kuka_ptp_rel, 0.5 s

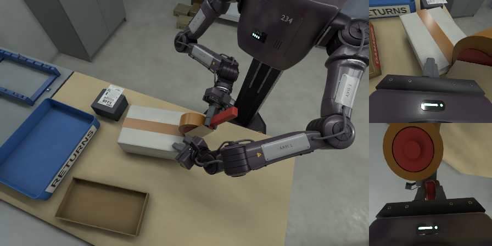R joints 24 27 -73 126 51 -50 -30, 485 35 211, 90 36 -27, -44 68 -59, 23. L joints 69 24 -74 63 -56 21 -142, 604 -29 120, 4 -78 -62, -100 -4 -1, 0. Torso joints 720. Base. Camera 800 182 834, -36 -31 -88, -66 75 1

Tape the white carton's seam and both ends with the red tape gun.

R: PTP_REL {A1 5.33, A2 -12.62, A3 -3.66, A4 1.46, A5 21.12, A6 -6.54, A7 -24.41}
R: GRIP(0.0)
L: PTP_REL {A1 -0.09, A2 0.05, A3 0.00, A4 0.07, A5 0.07, A6 -0.04, A7 -0.03}
L: GRIP(0.1)
SET_torso({t1 0.9})
